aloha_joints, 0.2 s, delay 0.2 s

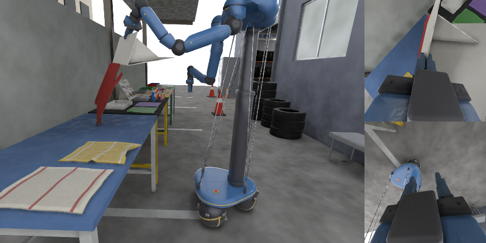R joints 58 5 108 0 -114 -38, 279 -532 1013, -1 2 -100, -35 -94 -1, 50. L joints 5 61 81 30 -107 -49, 754 166 1424, 51 -44 -74, -81 -53 -25, 7. Torso joints 841. Base. Camera 428 1531 1232, -4 -97 -26, -100 3 3
[0.085, 1.069, 1.407, 0.523, -1.864, -0.859, 0.08, 1.014, 0.091, 1.878, 0.005, -1.986, -0.656, 0.53, 0.841, 0.000, 0.000, 0.000]

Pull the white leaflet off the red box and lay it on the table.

[0.070, 1.137, 1.368, 0.422, -1.862, -0.995, 0.00, 1.015, 0.091, 1.878, 0.005, -1.986, -0.657, 0.53, 0.841, 0.000, 0.000, 0.000]
